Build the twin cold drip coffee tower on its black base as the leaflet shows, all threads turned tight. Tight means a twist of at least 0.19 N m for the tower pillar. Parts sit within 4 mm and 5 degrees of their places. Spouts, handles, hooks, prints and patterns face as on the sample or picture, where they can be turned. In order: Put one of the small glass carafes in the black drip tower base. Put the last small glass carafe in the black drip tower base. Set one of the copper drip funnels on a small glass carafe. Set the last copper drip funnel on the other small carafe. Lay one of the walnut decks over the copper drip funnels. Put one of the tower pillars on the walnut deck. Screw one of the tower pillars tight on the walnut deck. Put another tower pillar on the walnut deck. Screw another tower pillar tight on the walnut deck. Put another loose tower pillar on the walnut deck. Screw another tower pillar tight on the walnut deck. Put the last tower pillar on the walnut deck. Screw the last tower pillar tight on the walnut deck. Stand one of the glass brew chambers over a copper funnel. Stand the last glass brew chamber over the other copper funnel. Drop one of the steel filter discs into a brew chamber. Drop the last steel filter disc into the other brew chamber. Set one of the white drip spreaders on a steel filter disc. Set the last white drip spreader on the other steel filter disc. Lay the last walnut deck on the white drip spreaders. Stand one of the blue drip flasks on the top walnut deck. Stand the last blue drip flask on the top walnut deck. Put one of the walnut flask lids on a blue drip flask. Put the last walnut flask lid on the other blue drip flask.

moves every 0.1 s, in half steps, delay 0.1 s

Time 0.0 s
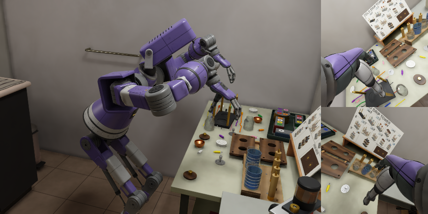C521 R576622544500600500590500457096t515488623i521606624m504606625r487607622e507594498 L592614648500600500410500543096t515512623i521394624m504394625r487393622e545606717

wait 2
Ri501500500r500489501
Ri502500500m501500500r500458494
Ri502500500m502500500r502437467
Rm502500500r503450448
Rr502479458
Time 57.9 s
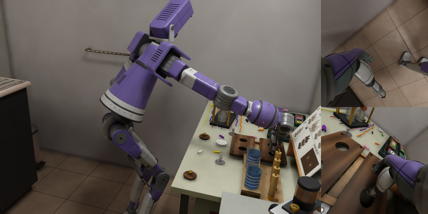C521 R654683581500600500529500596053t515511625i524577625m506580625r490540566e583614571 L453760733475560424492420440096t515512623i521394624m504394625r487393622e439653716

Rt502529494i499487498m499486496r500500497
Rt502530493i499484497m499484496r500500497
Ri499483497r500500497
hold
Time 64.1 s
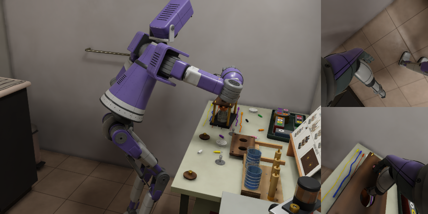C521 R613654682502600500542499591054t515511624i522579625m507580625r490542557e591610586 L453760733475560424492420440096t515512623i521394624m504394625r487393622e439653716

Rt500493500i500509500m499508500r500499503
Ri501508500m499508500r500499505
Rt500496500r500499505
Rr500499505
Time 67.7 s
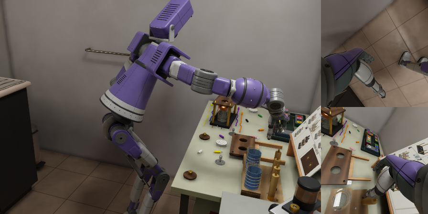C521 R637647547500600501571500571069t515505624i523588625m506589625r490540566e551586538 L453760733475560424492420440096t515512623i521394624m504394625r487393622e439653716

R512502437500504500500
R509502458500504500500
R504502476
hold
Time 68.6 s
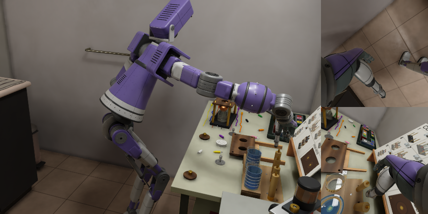C521 R640648534500600500573500569069t515505624i523588625m506589625r490540566e557590541 L453760733475560424492420440096t515512623i521394624m504394625r487393622e439653716

R504530499
R504542501i500495500m500495500
R502544499t500504500i500495500m500495500
R500544500t500504500i500495500m500495500
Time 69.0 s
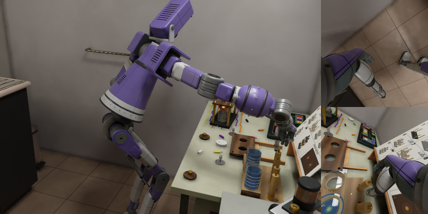C521 R640654534500600500573500569059t515509624i523583625m506584626r490540566e558592542 L453760733475560424492420440096t515512623i521394624m504394625r487393622e439653716

R500542500t500504500i500495500m500495500
R500532500t500504500i500495500m500495500
R500522500t500504500i500495500m500495500
R500510500t500504500i500495500m500495500
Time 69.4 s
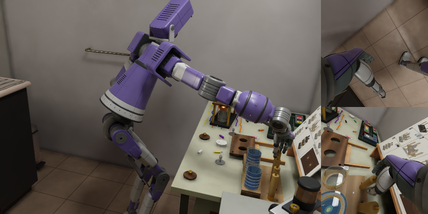C521 R640662534500600500573500569048t515514624i523576625m506577626r490540566e560595543 L453760733475560424492420440096t515512623i521394624m504394625r487393622e439653716

R500504500t500504500i500495500m500495500
Rt500504500i500495500m500494500
Rt500504500i500495500m500494500
Rt500505500i500495500m500494500
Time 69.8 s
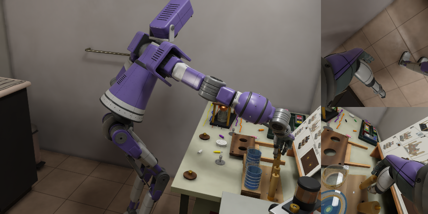C521 R640663534500600500573500569036t515519624i523570625m506570626r490540566e561595543 L453760733475560424492420440096t515512623i521394624m504394625r487393622e439653716

Rt500505500i500495500m500494500
Rt500505500i500495500m500494500
Rt500505500i500495500m500494500
Rt500505500i500494500m500494500
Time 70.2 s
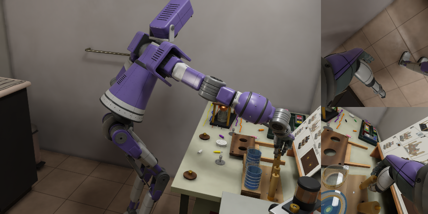C521 R640663534500600500573500569024t515525625i523564626m506562626r490540566e561595543 L453760733475560424492420440096t515512623i521394624m504394625r487393622e439653716

Rt500505500i500494500m500494500
Rt500504499i500498499m500498499
Rt501511497i499496498m500496497r500500498
Rt502518495i499494497m500494496r500500497
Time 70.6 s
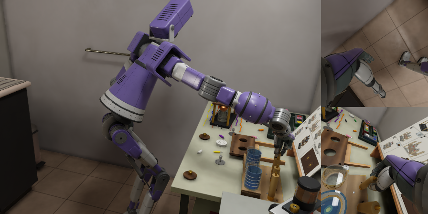C521 R640662534500600500573500569019t515526625i524560626m506559626r490540566e561595543 L453760733475560424492420440096t515512623i521394624m504394625r487393622e439653716

Rt502518495i499492497m499492496r500500497
Rt501518495i498490497m499491497r500500497
Ri498490497r500500497
Rm500492497r500500497
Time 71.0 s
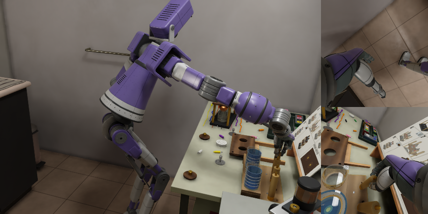C521 R640663534500600500573500569017t515528624i524561625m506558625r490540562e561595543 L453760733475560424492420440096t515512623i521394624m504394625r487393622e439653716

Rr500500497
R500498500
R500494500r500501497
R500488500
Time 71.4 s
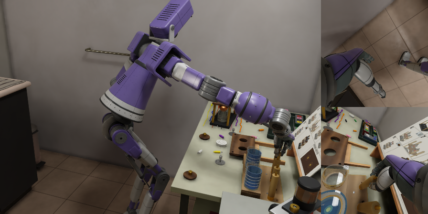C521 R640663534500600500573500569017t515528624i524561625m506558625r490540558e561595543 L453760733475560424492420440096t515512623i521394624m504394625r487393622e439653716

R500482500
R500474500r500501499
R500456506
R498438515500498500500
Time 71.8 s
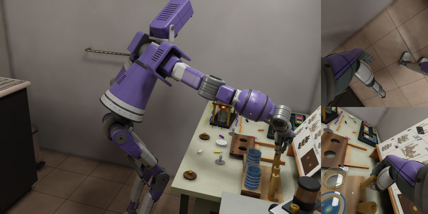C521 R640659534500600500573500569017t515528624i524561625m506558625r490542556e560594543 L453760733475560424492420440096t515512623i521394624m504394625r487393622e439653716

R494428539500490500500
R489428567500482500500
R485446591500476500500
R482464604500474500500
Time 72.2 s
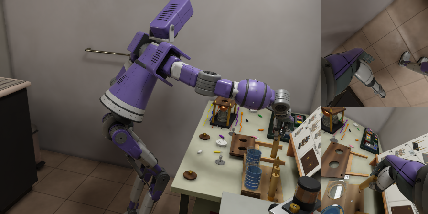C521 R639644544500600500567500575017t515528624i524561625m506558625r490542556e555589540 L453760733475560424492420440096t515512623i521394624m504394625r487393622e439653716

R484478608500472500500
R483478614502472499500
R482480610502472501500
R483480612502472501500
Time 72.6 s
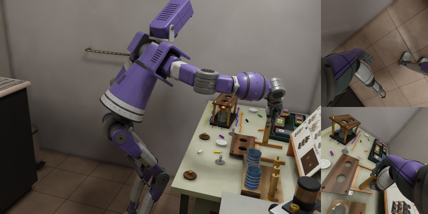C521 R635639567501600500551500586017t515528624i524561625m506558625r490542556e553587539 L453760733475560424492420440096t515512623i521394624m504394625r487393622e439653716

R483480612500472500500
R484480610500472500500
R484480610502472499500
R484480610502472501500
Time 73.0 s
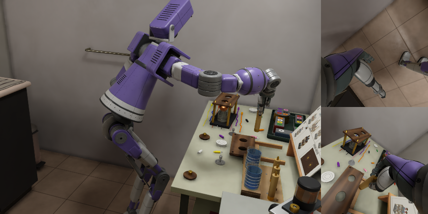C521 R632636587500600499535501594017t515528624i524561625m506558625r490542556e557589541 L453760733475560424492420440096t515512623i521394624m504394625r487393622e439653716

R482480610501472502500
R482478610500472500500e551516536
R481480613500472500500
R483478612502472499500
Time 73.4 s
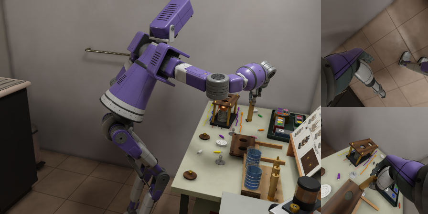C521 R628631613500600500513500599017t515528624i524561625m506558625r490542556e567594547 L453760733475560424492420440096t515512623i521394624m504394625r487393622e439653716

R483480612502472501500
R482480610502472499500
R483480612500472500500
R483480612500472500500
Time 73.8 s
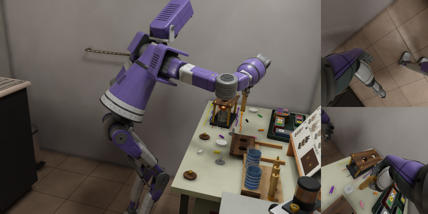C521 R624627636500600500493500600017t515528624i524561625m506558625r490542556e579597559 L453760733475560424492420440096t515512623i521394624m504394625r487393622e439653716

R483478612500472500500
R482480610500472500500e550494594
R483480612500472500500e543490596
R484480608502472499500e538488602
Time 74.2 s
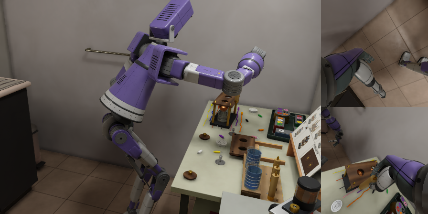C521 R621623659500600500473500596017t515528624i524561625m506558625r490542556e590598578 L453760733475560424492420440096t515512623i521394624m504394625r487393622e439653716

R482480609502472499500e531488606
R482480609502472499500e524484612
R482478610500472500500e516476620
R482480610500474500500
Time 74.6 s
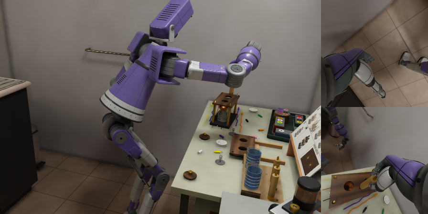C521 R617619682500600500453500589017t515528624i524561625m506558625r490542556e597595600 L453760733475560424492420440096t515512623i521394624m504394625r487393622e439653716

R483478612502472499500
R483484606501474498500
R486504585499480498500
R490524563499484498500
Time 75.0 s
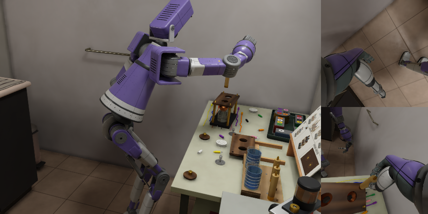C521 R614615704500600500437500578017t515528624i524561625m506558625r490542556e596590626 L453760733475560424492420440096t515512623i521394624m504394625r487393622e439653716

R495532535
R498526515502496499500
R500514500
hold
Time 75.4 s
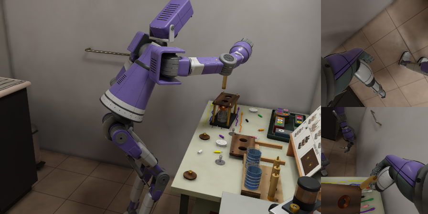C521 R613621711500600500433500574017t515528624i524561625m506558625r490542556e593590636 L453760733475560424492420440096t515512623i521394624m504394625r487393622e439653716

hold
hold
hold
R502504501
R503510503498500499500
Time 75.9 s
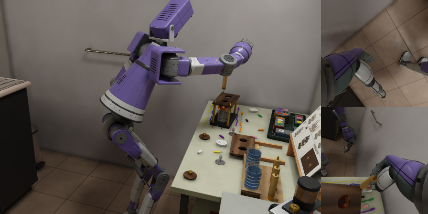C521 R613621711500600500433500574017t515528624i524561625m506558625r490542556e593591636 L453760733475560424492420440096t515512623i521394624m504394625r487393622e439653716

R503514503
R500516500
R500516500
R500516500
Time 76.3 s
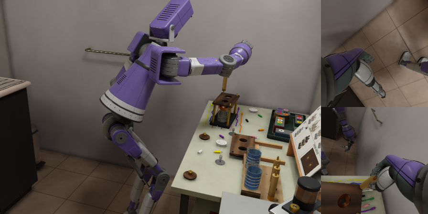C521 R613624711501600499433501574017t515528624i524561625m506558625r490542556e593592637 L453760733475560424492420440096t515512623i521394624m504394625r487393622e439653716

R500516500
R499516498500504500500
R499510498500522500500e510510468
R502504499502544499500e516510446
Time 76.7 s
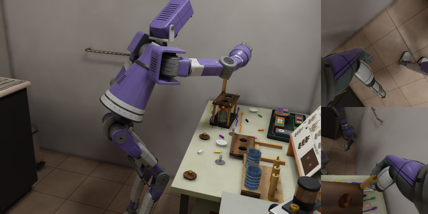C521 R613627711501600499435501576017t515528624i524561625m506558625r490542556e593594636 L453760733475560424492420440096t515512623i521394624m504394625r487393622e439653716

R502504499500574500500
R502504499500598500500
R502504499501608502500
R500504500502608501500
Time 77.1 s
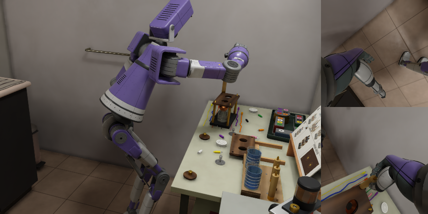C521 R613627711501600499486501599017t514528624i524560625m506558625r490542556e597596622 L453760733475560424492420440096t515512623i521394624m504394625r487393622e439653716

R500504500502610499500e503502479
R500504500502612499500t503518495i498490497m500493497r500501500
R500504500500614500500
R499504502500612500500
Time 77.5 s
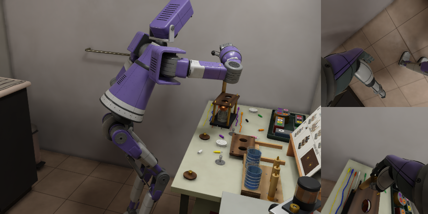C521 R614627710500600500560500580017t514528624i524560625m506558625r490543556e597595616 L453760733475560424492420440096t515512623i521394624m504394625r487393622e439653716

R499504502500614500500e488480572
R499504502500612500500e482474586
R499504502499592498500t506518495e480468574
R499504504499566498500e482464557
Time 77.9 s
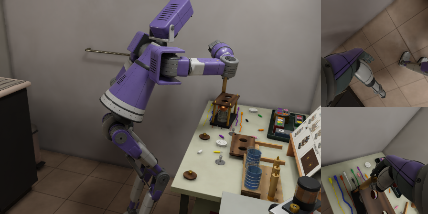C521 R614627710499600500599501515017t512528624i524560625m506559626r490543556e595591630 L453760733475560424492420440096t515512623i521394624m504394625r487393622e439653716

R499502504499538498500
R499502504500516500500
R499504504500504500500
hold
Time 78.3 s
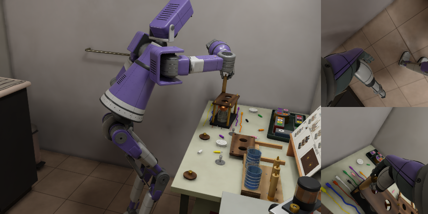C521 R613627710500600500600500491017t513528624i524560625m506559626r490543556e593587637 L453760733475560424492420440096t515512623i521394624m504394625r487393622e439653716

Rt506515496i498492497m500494497
R500504506500496500500t502506499i499497499m500497499
R500504506500490500500t500499500i500501500m500501500
R500504506500474500500t500499500m500501500
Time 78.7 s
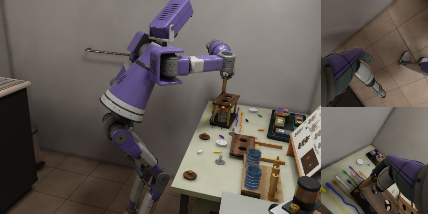C521 R614627710501600500600499493018t513527624i524560625m506559626r490543556e593587637 L453760733475560424492420440096t515512623i521394624m504394625r487393622e439653716

R500504506501456502500t500499500i500502500m500502500
R501500502501432502500t500498500i500503500m500501500e517498441
R500500500500410500500t501496500i500506500m500505499r500500501
R500498500500400500500t502494500i500508500m500510499r500498505
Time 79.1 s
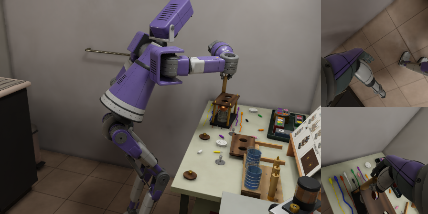C521 R613628711500600500595500531024t513524625i524563625m506562626r490543556e595587630 L453760733475559424492420440096t515512623i521394624m504394625r487393622e439653716

R500500500500396500500t502496500m500508500r500499505
R500500500500396500500t501500500m500504500r500499505e506514447
R502500499502394501500t501503500r500499505
R502498501502396501500
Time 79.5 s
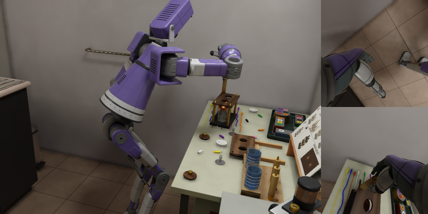C521 R613628711500600499558501582036t514520625i524570626m506571625r490542561e598590616 L453760733475560424492420440096t515512623i521394624m504394625r487393622e439653716

R502498501502396501500r500499503
R501500502500396500500
R501500502500394500500
R501500502500398500500
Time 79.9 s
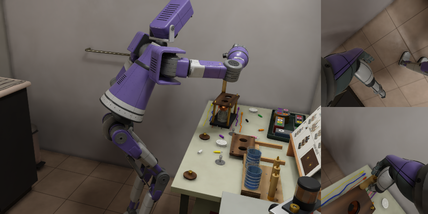C521 R614628711500600499478500598033t515523625i524570626m506571625r490540566e597594619 L453760733475560424492420440096t515512623i521394624m504394625r487393622e439653716

R500500500500400500500
R500500500500414500500
R500500500500432500500
R500500500499460498500
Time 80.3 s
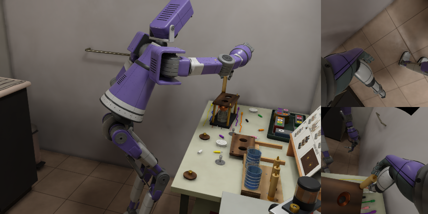C521 R613628711499600500423499564033t515523625i524570626m506571625r490540566e592592640 L453760733475560424492420440096t515512623i521394624m504394625r487393622e439653716

hold
hold
hold
hold
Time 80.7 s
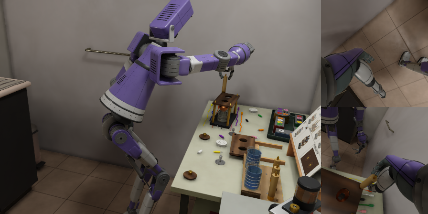C521 R613627711500600500416500555033t515523625i524570626m506571625r490540566e588588649 L453760733475560424492420440096t515512623i521394624m504394625r487393622e439653716

R500500500
Rt500505500i500495500m500496500
Rm500495500
Rt500505500i500494500m500495500
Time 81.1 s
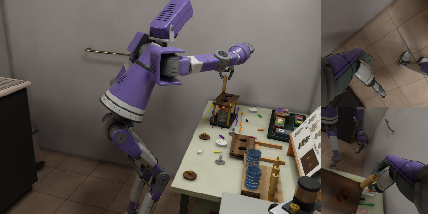C521 R613627711500600500416500555028t515525625i524568626m506569625r490540566e588588648 L453760733475560424492420440096t515512623i521394624m504394625r487393622e439653716

Rt500505500i500494500m500495500
Rt500505500i500494500m500495500
Rt500500499i500499500m500495500
Rt500499499m500495500
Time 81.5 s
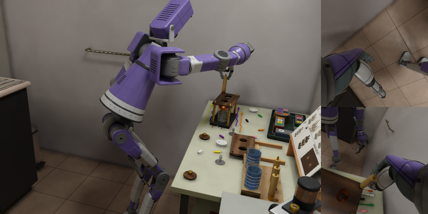C521 R613627711500600500416500555020t515529625i524564626m506562625r490540566e588588648 L453760733475560424492420440096t515512623i521394624m504394625r487393622e439653716

Rm500495500
Rt500501500i500497499m500499500
Rt500506499i499494498m500498498
Rt501512497i499492497m500496497r500500497
Rt501514496i498491497m500494497
R502500499500508500500t501511497i499492498m500495498r500500497
